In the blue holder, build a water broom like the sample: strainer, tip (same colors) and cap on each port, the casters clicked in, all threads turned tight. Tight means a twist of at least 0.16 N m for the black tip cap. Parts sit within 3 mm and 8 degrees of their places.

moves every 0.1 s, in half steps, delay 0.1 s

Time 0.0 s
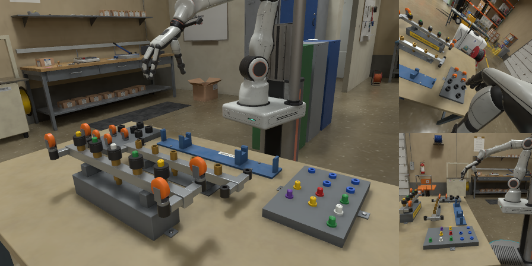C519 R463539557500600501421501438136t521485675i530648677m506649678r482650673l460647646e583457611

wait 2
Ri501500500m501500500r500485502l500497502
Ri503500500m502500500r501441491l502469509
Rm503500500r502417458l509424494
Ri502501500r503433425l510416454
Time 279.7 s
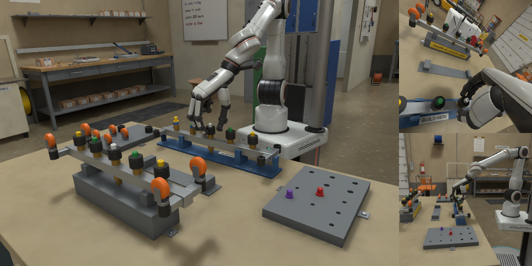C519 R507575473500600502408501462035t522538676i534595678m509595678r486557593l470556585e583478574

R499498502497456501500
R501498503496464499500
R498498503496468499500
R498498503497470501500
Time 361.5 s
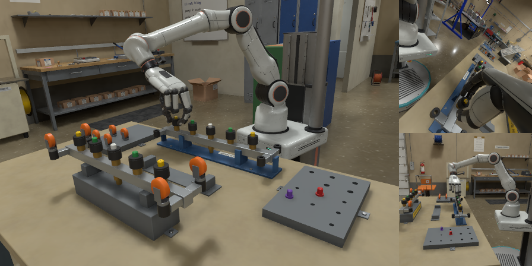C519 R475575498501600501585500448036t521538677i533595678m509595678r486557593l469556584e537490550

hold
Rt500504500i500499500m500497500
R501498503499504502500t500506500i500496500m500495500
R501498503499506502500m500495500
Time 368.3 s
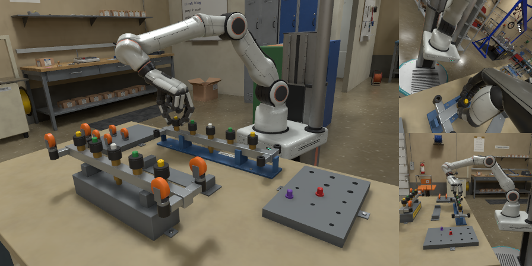C519 R475575498500600502600500495027t521543676i533592677m509591678r486561580l469559573e531496542

R501500498500426500500i500501500
R502500497500416500500t500498500i500499500m500502500r500499502l500499502
R505500496501406498500t500498500i500500501r500498506l500500504
R504500498503400499500m500501500r500498505l501497507
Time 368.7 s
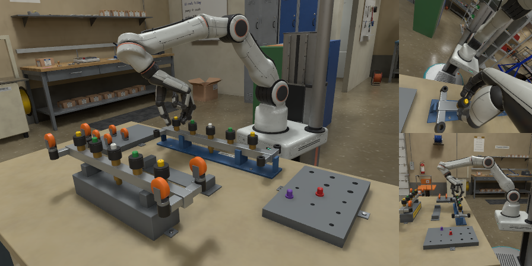C519 R474575497499600501583500556033t521540676i533593677m509594678r486560581l468559574e534497534

R504500498503394499500i500501500r500496506l501499504
R506500499503392499500t501499500r500497505l502497505
R506498502500392500500r500498504l501498504
R506496502500392500500r500500503l501498504
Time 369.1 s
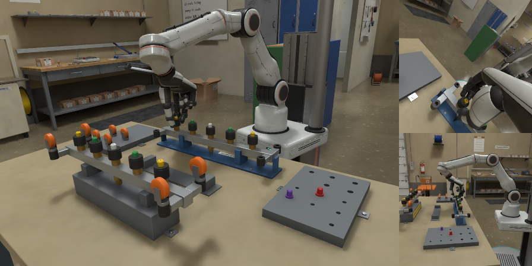C519 R475575497500600501519499598035t521538676i533594678m509595678r486556589l470556581e548489536

R504496501500392500500r500501502l500500503
R504498501500396500500r500501502
R505498503499396502500r500501502
R505498503499400502500
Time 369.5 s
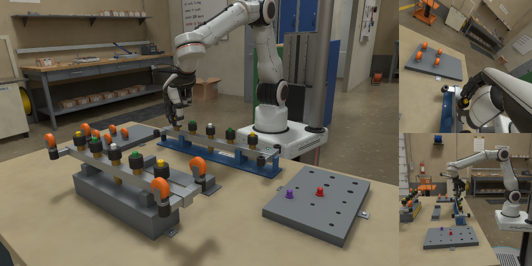C519 R475575497501600502450499587035t522538676i533594678m509595678r486556592l470555584e560482546

R505498503497404501500
R505498503497406501500
R504496505496412502500
R502496504496422502500
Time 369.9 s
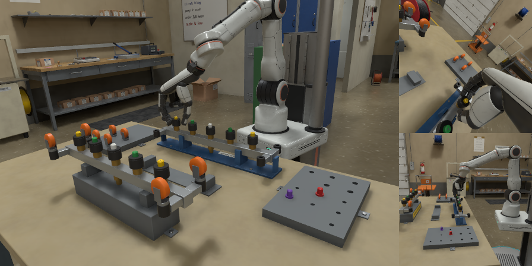C519 R476575497501600503402500522035t522538676i533594678m509595678r486557593l470555585e578477566

R501498503494434501500
R501498503496446499500
R501496503497454501500
R501496503496462502500
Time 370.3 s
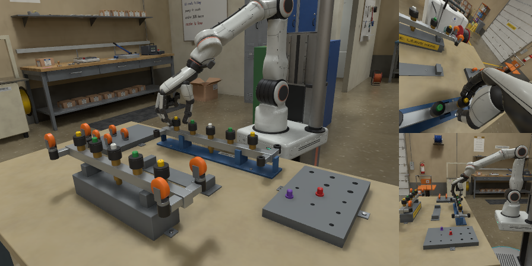C519 R476575498501600503402502478035t522538676i533595678m509595678r486557593l470555585e583478571

R499498502496466502500
R499498502497468501500
R499498502498470499500
R498498503498470499500
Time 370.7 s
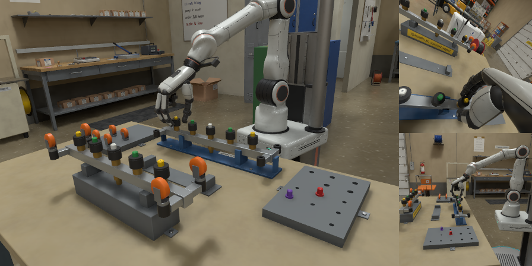C519 R476575498500600502412501452035t522538676i533595678m509595678r486557593l470555585e585478571

R499498502497470501500
R499498502497470501500
R499498502498468499500
R499498502497464498500
